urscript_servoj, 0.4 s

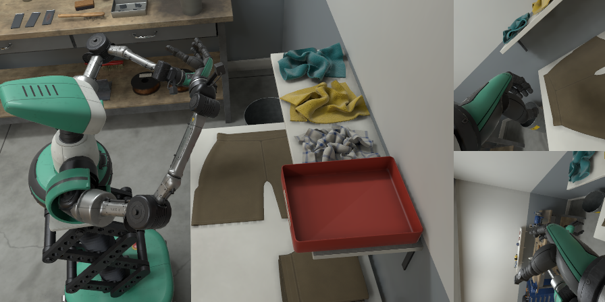R joints 120 41 -63 72 -22 59 -99, 459 -55 1520, -48 80 35, 72 59 -37, 96, tips 15 -12 123, 21 106 124, 4 106 125, -13 107 122, -28 104 102. L joints 133 67 -112 123 61 -63 65, 541 217 1077, 27 0 -96, -96 0 -27, 35, tips 15 -22 125, 21 -72 125, 4 -72 125, -12 -73 122, -27 -75 109. Torso joints 230. Base. Camera 368 -1118 2241, 12 66 -74, 97 -23 -6
servoj([2.0920, 0.7132, -1.0986, 1.2615, -0.3924, 1.0367, -1.7265]) # right
rq_move(0) # right
set_thumb([0.015, -0.012, 0.123]) # right
set_index([0.021, 0.106, 0.124]) # right
set_middle([0.004, 0.106, 0.125]) # right
set_ring([-0.013, 0.107, 0.122]) # right
set_little([-0.028, 0.104, 0.102]) # right
servoj([2.3210, 1.1688, -1.9496, 2.1510, 1.0571, -1.1078, 1.1275]) # left
rq_move(162) # left
set_thumb([0.015, -0.022, 0.125]) # left
set_index([0.021, -0.072, 0.125]) # left
set_middle([0.004, -0.072, 0.125]) # left
set_ring([-0.012, -0.073, 0.122]) # left
set_little([-0.027, -0.075, 0.109]) # left
set_torso([0.230])
set_base([0.000, 0.000, 0.0000])

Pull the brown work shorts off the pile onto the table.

servoj([1.8342, 0.8184, -0.9044, 1.4351, 0.0133, 0.5071, -1.3108]) # right
servoj([2.3217, 1.1714, -1.9495, 2.1522, 1.0576, -1.1076, 1.1263]) # left
rq_move(161) # left
set_thumb([0.015, -0.021, 0.125]) # left
set_middle([0.004, -0.072, 0.126]) # left
set_little([-0.027, -0.074, 0.109]) # left
set_base([0.000, 0.000, -0.0001])
